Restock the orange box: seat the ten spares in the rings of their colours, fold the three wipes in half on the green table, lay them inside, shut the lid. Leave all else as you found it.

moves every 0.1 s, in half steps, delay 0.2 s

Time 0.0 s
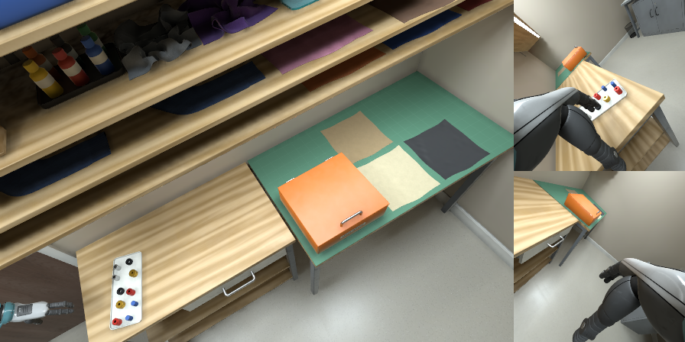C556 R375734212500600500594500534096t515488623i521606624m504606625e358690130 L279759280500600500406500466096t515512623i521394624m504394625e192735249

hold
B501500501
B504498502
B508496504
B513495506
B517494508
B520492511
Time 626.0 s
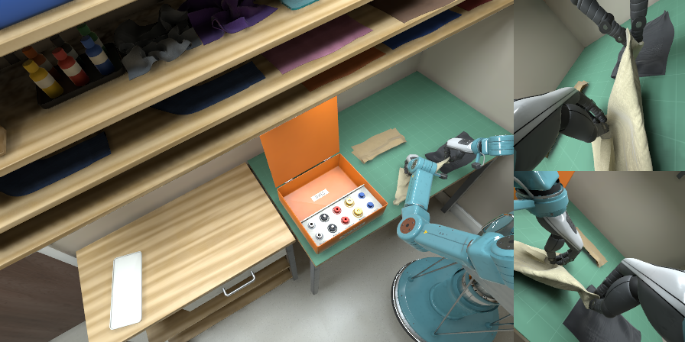C556 R663772424497600505447494585000t513536624i517547624m503545625e751724398 L630791421500600500485500401000t517456623i521442624m504449624e597732331

L499476488498494499500
L497470487500488500500m500502500
L495472487500484500500
L497474483500484500500
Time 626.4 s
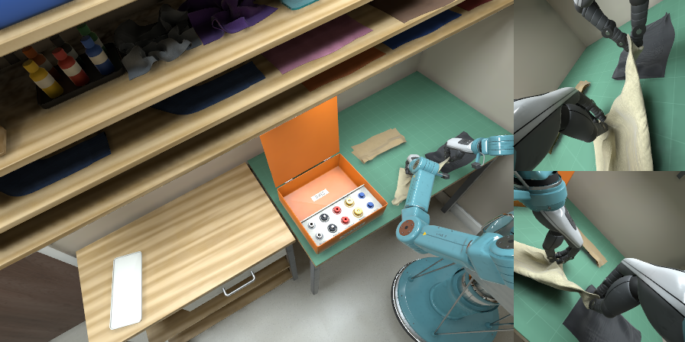C556 R663772424497600505447494585000t513536624i517547624m503545625e751724398 L630787419500600500489500401000t516453622i522442624m504452623e596734329

L496476480500484500500
L497476479500482500500
L498478477500484500500
L498484477500486500500
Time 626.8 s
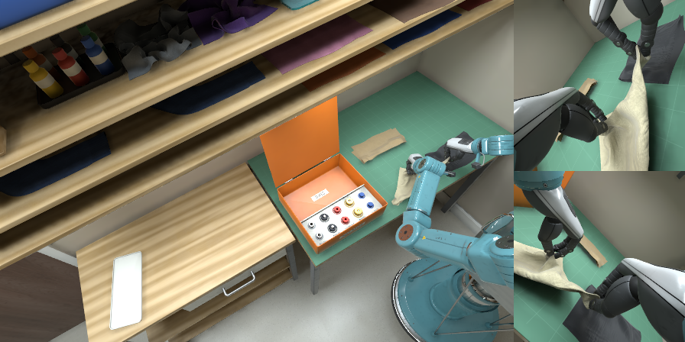C556 R663772424497600505447494585000t513536624i517547624m503545625e751724398 L629781415500600500501500400000t516453622i522442625m504452624e595736325

L498488481500488500500
L499492484500490500500
L501494489
L501498494497498501500
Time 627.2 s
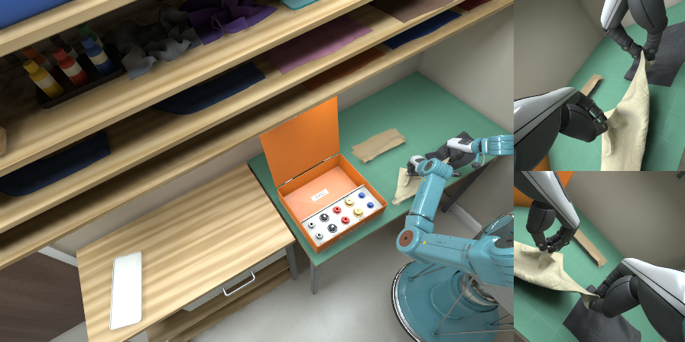C556 R663772424497600505447494585000t513536624i517547624m503545625e751724398 L629778411500600500511500401000t516453622i522442625m504452624e596737323

hold
hold
R498498499 L499494497500498500500
R497494496498500499500 L496488494500494500500
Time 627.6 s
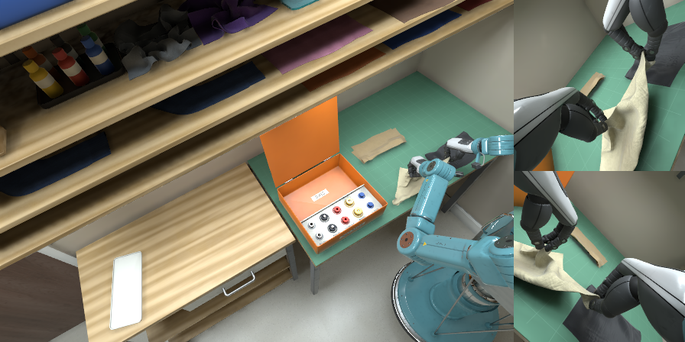C556 R663772424497600505447494585000t513536624i517547624m503545625e751724398 L629777410500600499513499401000t516453622i522442625m504452624e596737322

R497490496 L492482489500492500500
R495486496498500499500 L489480486500490500500
R494482495498500499500 L488474483502488501500
R495480493498500499500 L488470483502488501500
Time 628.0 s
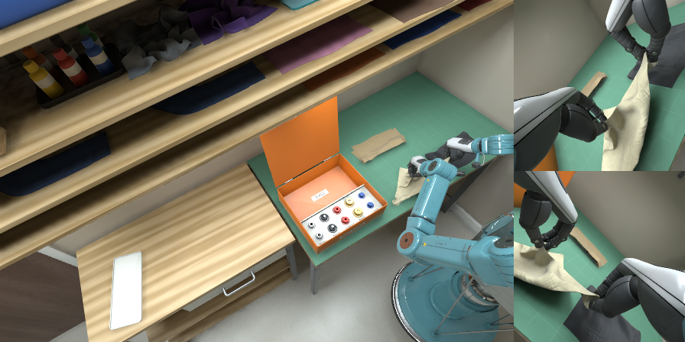C556 R663771424498600504447495585000t513536624i517547624m503545625e751724398 L627775408500600499517499402000t516453622i522442625m504452624e595738321

R494478495498500499500 L488470483500488500500
R492476494498500499500 L487470485500486500500
R491476496496500498500 L486468487500486500500e495496502
R493476496 L487468489500486500500
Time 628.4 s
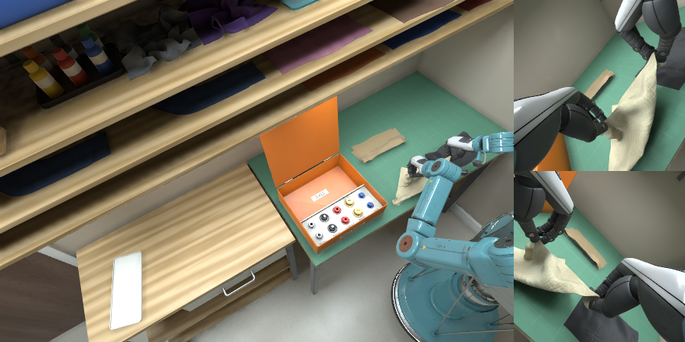C556 R662766422498600503447497585000t513536624i517547624m503545625e749724399 L625769404500600500526500404000t516453622i522442625m504452624e595738319

R491474496 L487468491500490500500
R489472495498502499500 L485468490500492500500t500492497
R488470497 L482468491500492500500
R488470497 L484468492498492499500
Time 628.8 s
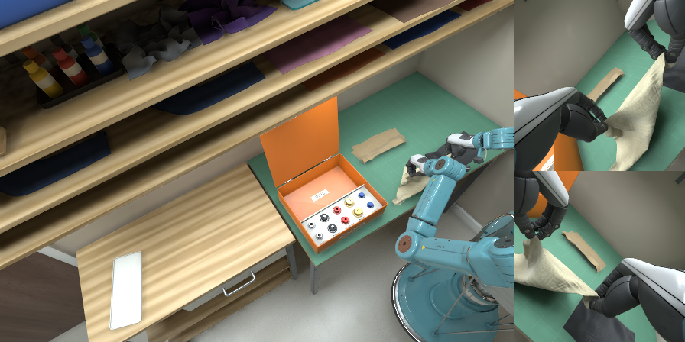C556 R660761421499600501448498585000t513536624i517547624m503545625e746723401 L622762402500600501535501406000t516453622i522441625m504452624e594737320

R488470497498502499500 L486466493498492499500i499508497
R487468498 L486466493499492502500
R487466498 L486466493499494502500
R487466498500502500500 L486466493500494500500
